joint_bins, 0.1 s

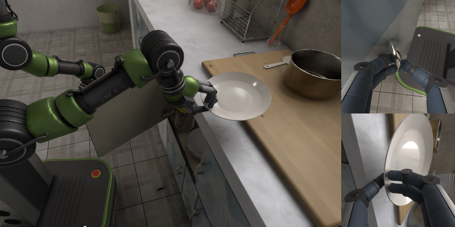R joints -21 12 102 -1 -96 2, 642 -16 519, 81 26 -53, 50 17 85, 0, tips 0 -23 149, 12 -8 133, -12 -9 132. L joints 50 -18 75 7 -111 -53, 192 200 201, 25 -66 -71, -96 -27 -8, 1, tips 0 12 145, 12 -6 146, -12 -8 146. Torso joints 593. Camera 488 -463 924, 6 70 -71, 100 -5 3

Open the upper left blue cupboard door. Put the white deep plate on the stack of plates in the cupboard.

126 125 133 128 124 128 0 128 128 128 128 128 128 128 128 128 130 128 128 128 128 128 5 128 131 129 128 126 129 128 126 128 128
